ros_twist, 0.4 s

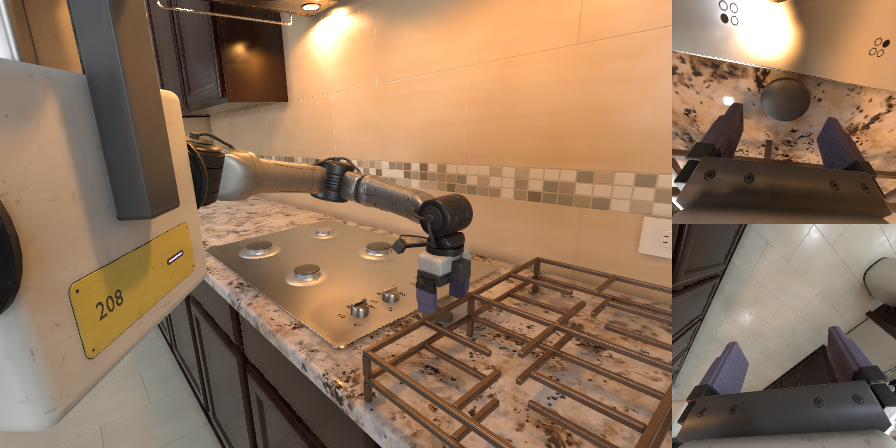R 323 -501 1180, 0 0 -100, 0 -100 0, 94. L 481 297 951, 0 0 -100, 77 64 0, 87. Base. Camera 324 -352 1289, -7 96 -26, 100 6 -6

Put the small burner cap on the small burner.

right_twist: {linear: {x: 0.000, y: 0.000, z: 0.000}, angular: {x: 0.00, y: 0.00, z: 0.00}}
right_gripper: {position: 0.094}
left_twist: {linear: {x: -0.003, y: 0.001, z: -0.050}, angular: {x: 0.00, y: 0.00, z: 0.00}}
left_gripper: {position: 0.076}
cmd_vel: {linear: {x: 0.000, y: 0.000}, angular: {z: 0.000}}
